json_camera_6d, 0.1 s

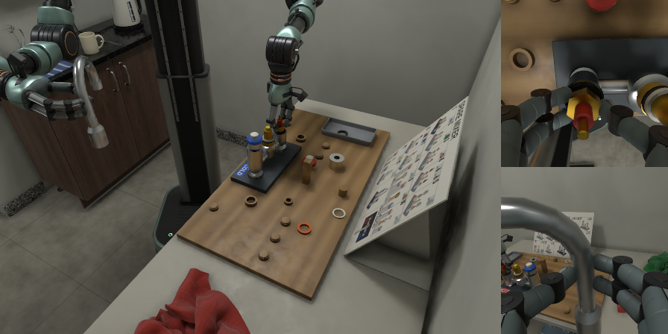R -342 -130 723, 97 23 -5, -19 63 -76, 13, tips 0 -15 144, 12 15 145, -12 14 145. L 89 -129 1092, 3 77 64, -58 53 -62, 22, tips 0 20 145, 12 -20 146, -12 -18 146. Base. Camera 717, -3 -77 -64
{"right": {"position": [-0.342, -0.130, 0.723], "rotation": [0.141, -0.744, -0.653, -0.187, 0.628, -0.755], "gripper": 0.013, "thumb": [0.000, -0.015, 0.144], "index": [0.012, 0.015, 0.145], "middle": [-0.012, 0.014, 0.145]}, "left": {"position": [0.089, -0.129, 1.092], "rotation": [0.814, 0.353, -0.461, -0.581, 0.533, -0.616], "gripper": 0.022, "thumb": [0.000, 0.020, 0.145], "index": [0.012, -0.020, 0.146], "middle": [-0.012, -0.018, 0.146]}, "base": [0.000, 0.000, 0.000]}

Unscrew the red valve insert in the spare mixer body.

{"right": {"position": [-0.342, -0.130, 0.723], "rotation": [0.141, -0.743, -0.654, -0.187, 0.629, -0.754], "gripper": 0.000, "thumb": [0.000, 0.016, 0.125], "index": [0.012, -0.014, 0.131], "middle": [-0.012, -0.015, 0.130]}, "left": {"position": [0.089, -0.130, 1.092], "rotation": [0.749, 0.406, -0.524, -0.662, 0.490, -0.566], "gripper": 0.025, "thumb": [0.000, 0.022, 0.145], "index": [0.012, -0.022, 0.146], "middle": [-0.012, -0.021, 0.146]}, "base": [0.000, 0.000, 0.000]}
